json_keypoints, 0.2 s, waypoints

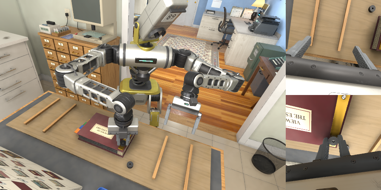R 494 -108 71, 0 0 -100, -1 100 0, 24. L 457 131 128, 40 -18 -90, -42 -91 0, 110. Base. Camera 911 -102 626, -80 11 -59, 7 99 9
{"right": {"points": [494.1, -107.9, 191.2, 494.3, -129.5, 71.1, 493.8, -85.8, 71.2]}, "left": {"points": [408.9, 152.6, 236.0, 429.3, 71.7, 128.2, 483.9, 189.4, 128.2]}, "base": [0.0, 0.0, 0.000]}

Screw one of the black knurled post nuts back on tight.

{"right": {"points": [495.4, -108.1, 190.2, 490.7, -116.6, 70.2, 500.3, -99.1, 70.2]}, "left": {"points": [409.3, 152.7, 235.9, 429.7, 71.7, 128.0, 484.3, 189.5, 128.1]}}
